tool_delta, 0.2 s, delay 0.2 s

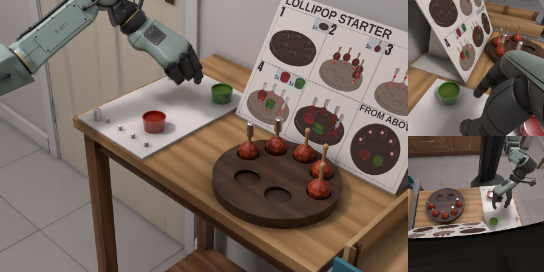R -29 672 1267, 32 88 34, 73 0 -69, 28, tips 19 24 149, 20 89 150, 8 52 90, -13 48 80. Camera 1602, 1 56 83, 100 -2 0

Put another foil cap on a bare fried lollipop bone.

R505415521505501490501t500500500i500500500m500500500r500500500
